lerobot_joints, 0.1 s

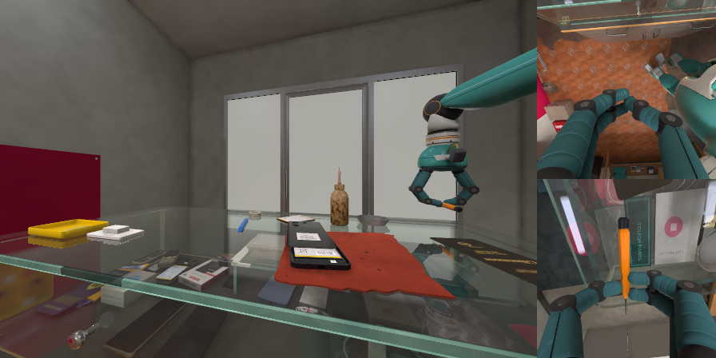R joints 111 94 -114 70 114 -83 -53, 432 -584 47, 1 1 -100, 70 72 1, 6, tips 0 -13 130, 12 10 130, -12 9 130. L joints 111 80 -63 109 -58 109 -73, 354 245 211, -1 0 -100, -70 -71 0, 0, tips 0 5 144, 12 -4 146, -12 -4 146. Torso joints 484. Base. Head -22 0. Camera 191 -34 114, 92 -38 0, -38 -92 0
{"right_j1.pos": 111.3, "right_j2.pos": 93.8, "right_j3.pos": -114.1, "right_j4.pos": 70.5, "right_j5.pos": 114.1, "right_j6.pos": -82.7, "right_j7.pos": -53.4, "right_grip.pos": 4, "right_thumb_x.pos": 0.0, "right_thumb_y.pos": -13.2, "right_thumb_z.pos": 130.0, "right_index_x.pos": 11.5, "right_index_y.pos": 9.8, "right_index_z.pos": 130.4, "right_middle_x.pos": -11.5, "right_middle_y.pos": 9.1, "right_middle_z.pos": 130.0, "left_j1.pos": 111.0, "left_j2.pos": 79.7, "left_j3.pos": -63.3, "left_j4.pos": 108.9, "left_j5.pos": -58.4, "left_j6.pos": 109.4, "left_j7.pos": -73.4, "left_grip.pos": 0, "left_thumb_x.pos": 0.0, "left_thumb_y.pos": 4.8, "left_thumb_z.pos": 144.0, "left_index_x.pos": 11.5, "left_index_y.pos": -4.3, "left_index_z.pos": 146.5, "left_middle_x.pos": -11.5, "left_middle_y.pos": -3.7, "left_middle_z.pos": 145.9, "t1.pos": 484.4, "forward.pos": 0.0, "left.pos": 0.0, "turn_left.pos": 0.0, "pan.pos": -22.4, "tilt.pos": 0.0}

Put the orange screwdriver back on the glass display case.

{"right_j1.pos": 110.9, "right_j2.pos": 93.9, "right_j3.pos": -114.1, "right_j4.pos": 70.9, "right_j5.pos": 114.1, "right_j6.pos": -82.1, "right_j7.pos": -53.2, "right_grip.pos": 0, "right_thumb_x.pos": 0.0, "right_thumb_y.pos": -6.0, "right_thumb_z.pos": 125.8, "right_index_x.pos": 11.5, "right_index_y.pos": 3.8, "right_index_z.pos": 127.3, "right_middle_x.pos": -11.5, "right_middle_y.pos": 3.9, "right_middle_z.pos": 127.6, "left_j1.pos": 111.0, "left_j2.pos": 79.7, "left_j3.pos": -63.3, "left_j4.pos": 108.9, "left_j5.pos": -58.3, "left_j6.pos": 109.4, "left_j7.pos": -73.4, "left_grip.pos": 0, "left_thumb_x.pos": 0.0, "left_thumb_y.pos": 4.0, "left_thumb_z.pos": 143.7, "left_index_x.pos": 11.5, "left_index_y.pos": -2.9, "left_index_z.pos": 146.1, "left_middle_x.pos": -11.5, "left_middle_y.pos": -3.4, "left_middle_z.pos": 145.2, "t1.pos": 484.4, "forward.pos": 0.1, "left.pos": -0.2, "turn_left.pos": 0.0, "pan.pos": -22.4, "tilt.pos": 0.0}
